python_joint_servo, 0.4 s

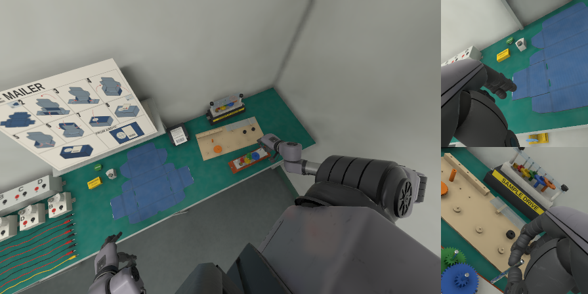R joints -54 39 112 -22 -29 73, 226 -434 932, 6 -1 -100, 95 -31 6, 0, tips 15 37 108, 21 52 109, 5 45 63, -12 42 56, -28 39 51. L joints -20 24 124 14 -65 14, 381 347 1005, 0 0 -100, -100 0 0, 96, tips 15 12 123, 26 -105 124, 5 -106 125, -16 -106 122, -40 -102 103. Torso joints 642. Base. Camera 197 -42 1729, 24 -27 -93, -74 -67 0
right.servo_j([-0.939, 0.673, 1.959, -0.389, -0.504, 1.276])
right.gripper.move(0.000)
right.move_thumb(0.015, 0.037, 0.108)
right.move_index(0.021, 0.052, 0.109)
right.move_middle(0.005, 0.045, 0.063)
right.move_ring(-0.012, 0.042, 0.056)
right.move_little(-0.028, 0.039, 0.051)
left.servo_j([-0.347, 0.411, 2.163, 0.242, -1.142, 0.248])
left.gripper.move(0.096)
left.move_thumb(0.015, 0.012, 0.123)
left.move_index(0.026, -0.105, 0.124)
left.move_middle(0.005, -0.106, 0.125)
left.move_ring(-0.016, -0.106, 0.122)
left.move_little(-0.040, -0.102, 0.103)
torso.move(0.642)
base.move(0.000, 0.000, 0.000)

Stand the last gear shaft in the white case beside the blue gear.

right.servo_j([-0.830, 0.523, 1.835, -0.331, -0.436, 1.077])
right.move_thumb(0.016, 0.042, 0.106)
right.move_index(0.021, 0.047, 0.106)
right.move_little(-0.027, 0.039, 0.051)
left.servo_j([-0.347, 0.412, 2.162, 0.243, -1.142, 0.248])
